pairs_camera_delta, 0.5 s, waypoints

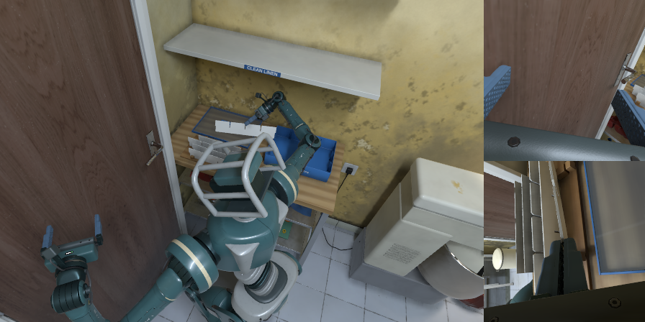R 27 -199 1463, -78 57 24, 17 -16 97, 2. L -476 182 787, -37 -64 67, 93 -20 32, 110. Base. Camera 1066, 5 -68 -73

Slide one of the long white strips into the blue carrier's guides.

R: position x=+5 y=-12 z=-10 rotation rx=+19.5 ry=-5.5 rz=-4.7 grip=-2 | L: position x=+0 y=+0 z=+0 | base forward=+0 left=+0 turn_left=+0.0
